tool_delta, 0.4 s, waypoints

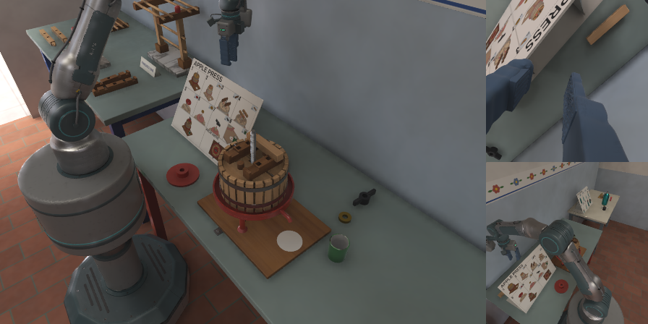R -53 592 1246, -1 100 -1, 43 2 90, 38. Base. Camera 904, -1 66 75, 100 2 0

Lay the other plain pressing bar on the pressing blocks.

R546565530498500557500 B500500500
